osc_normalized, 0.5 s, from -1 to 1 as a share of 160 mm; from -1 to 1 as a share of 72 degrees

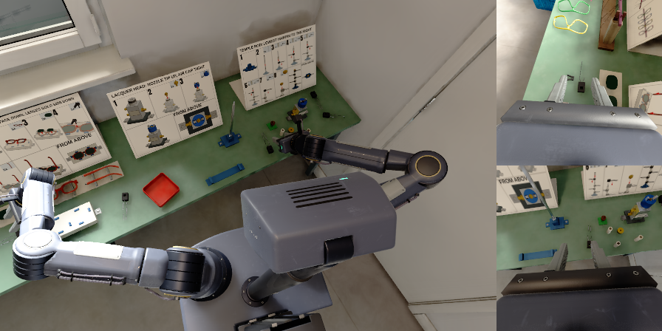R 470 -233 966, 66 14 -74, 20 -98 0, 42. L 385 733 861, -24 68 -70, 94 34 0, 44. Base. Camera -66 156 1949, 40 -21 -89, -26 -96 11

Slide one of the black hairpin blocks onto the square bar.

[0.000, 0.000, 0.000, 0.000, 0.000, 0.000, 0.24, 0.038, 0.028, -0.242, -0.001, 0.000, -0.007, 0.19, 0.000, 0.000, 0.000]
